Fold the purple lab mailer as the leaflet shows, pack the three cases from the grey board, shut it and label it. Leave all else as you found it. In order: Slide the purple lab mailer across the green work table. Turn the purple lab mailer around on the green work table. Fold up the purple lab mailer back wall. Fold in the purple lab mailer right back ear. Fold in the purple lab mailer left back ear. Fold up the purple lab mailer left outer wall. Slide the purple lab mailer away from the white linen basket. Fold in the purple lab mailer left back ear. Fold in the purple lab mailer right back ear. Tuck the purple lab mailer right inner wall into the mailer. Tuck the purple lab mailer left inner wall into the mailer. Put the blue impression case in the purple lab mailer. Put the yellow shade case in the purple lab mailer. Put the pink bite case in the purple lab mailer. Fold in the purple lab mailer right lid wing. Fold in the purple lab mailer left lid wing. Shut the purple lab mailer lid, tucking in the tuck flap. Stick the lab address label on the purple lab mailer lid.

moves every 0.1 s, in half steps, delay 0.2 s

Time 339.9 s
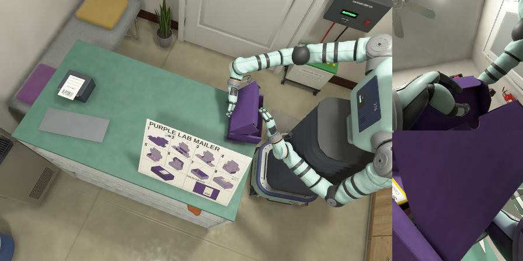C567 R564792402480594472493470405080t512489603i518589604m503590605e642745452 L602775388457525587540591493023t513477604i518444605m503440605e678782294

Ri500501500 L502498501t499507502i500494501m500501501
Ri500500501
hold
L505498491499502496500t500509501i500494501m500497501
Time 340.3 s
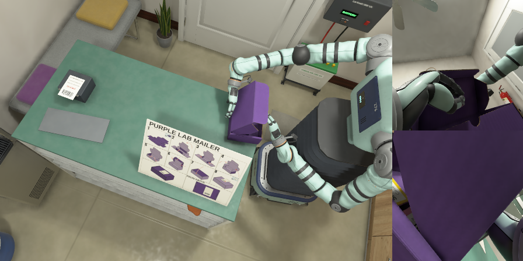C567 R564792402480594472493470405080t513489603i518590604m503590605e642745452 L603775387458526587542591493010t513469602i518449604m503443604e679782294

L515498465500506483500
L518500451500508477500t500504500i500497500m500497500
L513500469501504485500t500503500i500498500m500498500
L505498491i500498500m500498500
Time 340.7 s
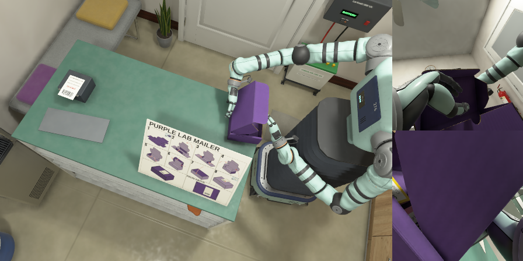C567 R564792402480594472493470405080t513489603i518589604m503590605e642746452 L605776382463529588549587492028t513481604i518441605m503440605e680779286

hold
Rt499500500 L500498494499502496500t500502500i500498500m500498500
L501496467500506483500
L501492443501508473500
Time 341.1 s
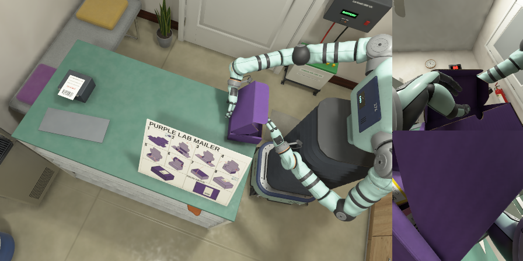C567 R564792402480594472493470405080t513489603i518589604m503590605e642745452 L606776379465531589553584492032t513483604i518439605m503438605e680778284

L498488435503508469500
L493486438503508469500t500503500i500497500m500497500
L484482445503508469500
Rt501500500 L481478457501506473500t500504500i500497500m500497500
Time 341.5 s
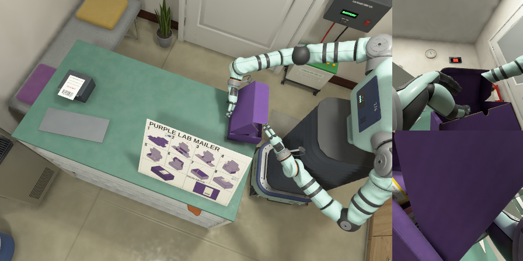C567 R564792402480594472493470405080t512489603i518589604m503590605e642746452 L606775367478535591569572489034t512484604i518437605m503437605e678769268

L489486479501502485500t500505500i500496500m500496500
L498494495i500496500
L502496501500500500500
hold
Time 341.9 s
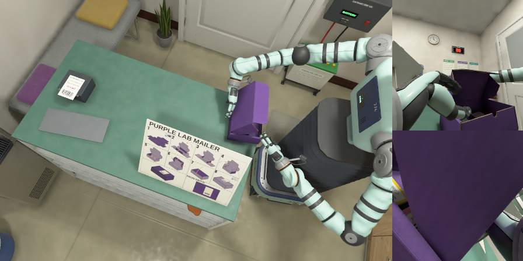C567 R564792402480594472493470405080t513489603i518589604m503590605e642746452 L603772359486537592579560488043t512489604i518433605m503433605e673762261

hold
L499492497499500497500m500499500
L485474488499502485500
L475454482498504471500t500503500i500497500m500497500
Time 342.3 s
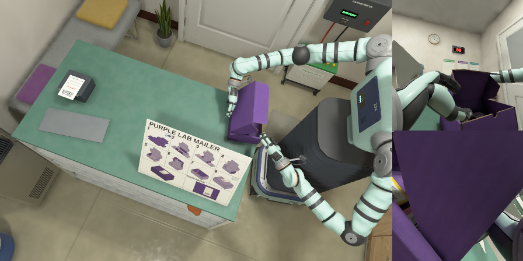C567 R564792402480594472493470405080t513489603i518589604m503590605e642746452 L603771359487537592580559487047t512490604i518431605m503431605e673761261

L469442485495502466500
L468432495493500468500t500503500i500497500m500497500
L467422509490498469500t500504500i500497500m500496500
L471428515490498475500
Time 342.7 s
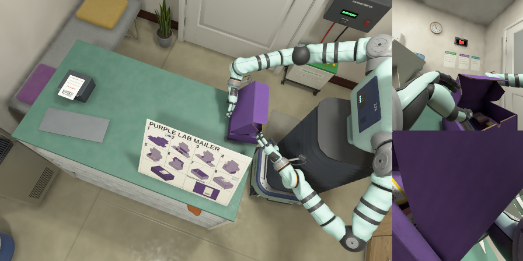C567 R564792402480594472493470405080t513489603i518589604m503590605e642746452 L597762356497541591590541485051t512492604i518429605m503429605e662748255

L488458510494498487500t501504500i500496500m500496500
hold
L504496501500500500500
hold
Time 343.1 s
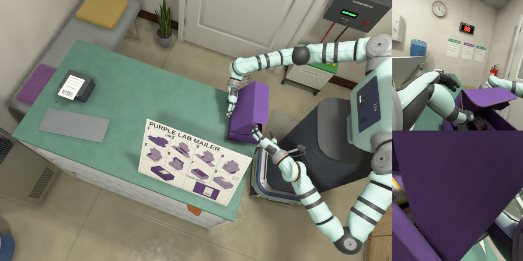C567 R564792402480594472493470405080t513489603i518589604m503590605e642746452 L592751358502546589595525485059t513496604i518425605m503425605e655742255

L502496501t500501500
hold
L502498501
hold
hold
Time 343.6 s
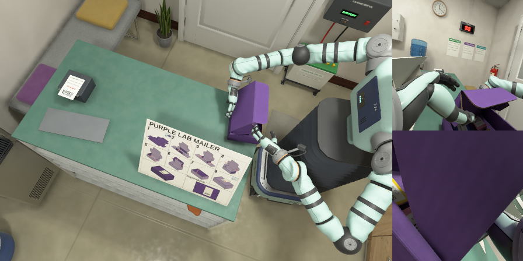C567 R564792402480594472493470405080t513489603i518589604m503590605e642746452 L592750358502546589595525484062t513498604i518424605m503424605e655742255

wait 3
L502498505
hold
L503496503
hold
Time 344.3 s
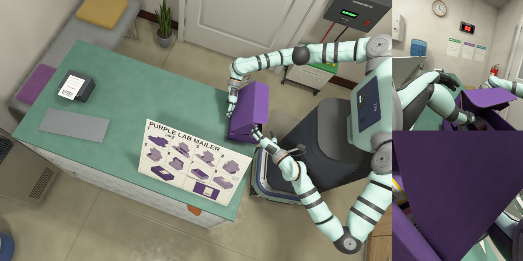C567 R564792402480594472493470405080t513489603i518589604m503590605e642746452 L592751358502546589595526484062t513498604i518424605m503424605e655743255

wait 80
L501496503499500497500
R504496499500496500500 L495492507492500487500t500502500i500498500m500498500
R505496498500494500500 L490488511485500476500
R503498499 L484488514483498470500t500503500i500497500m500497500
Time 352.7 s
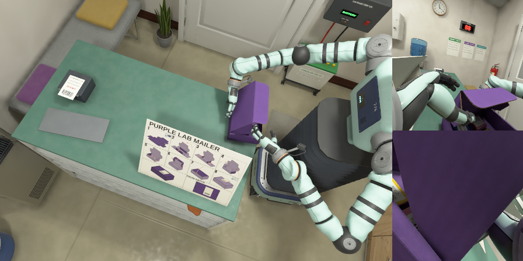C567 R564792402480594472494470405080t513489603i518589604m503590605e641745451 L591750359505548588597521484062t513498604i518423605m503423605e652740255

L484488515482498468500
L487486519480500467500t500502500i500498500m500498500
L489486524482500468500m500498500
L490488535481498470500i500499500
